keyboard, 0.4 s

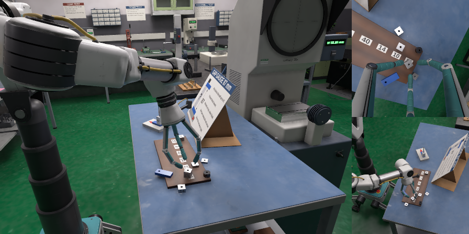R 22 426 646, 27 96 -8, 19 -13 -97, 44, tips 0 -28 200, 25 14 199, -25 14 199. Base. Camera 498, -1 38 92, 100 3 0

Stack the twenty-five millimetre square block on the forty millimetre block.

> d1 f8 w1
